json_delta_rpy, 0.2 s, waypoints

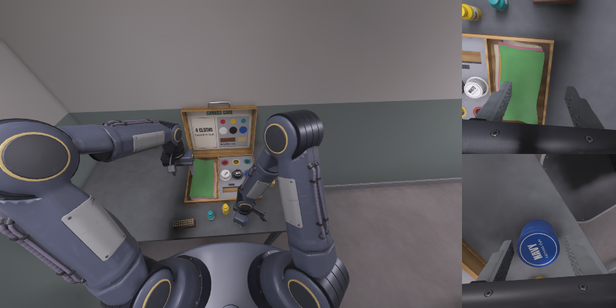R 298 -70 40, 0 0 -100, -87 49 0, 66. L 436 180 233, 1 1 -100, 0 100 1, 69. Base. Head -3 49. Camera 51 -3 781, 66 -3 -75, -5 -100 0

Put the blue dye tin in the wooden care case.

{"right": {"position": {"x": 0.2, "y": 0.2, "z": -4.2}, "rotation": {"roll": 0.0, "pitch": -0.1, "yaw": 0.0}}, "head": {"pan": 0.1, "tilt": 0.0}}
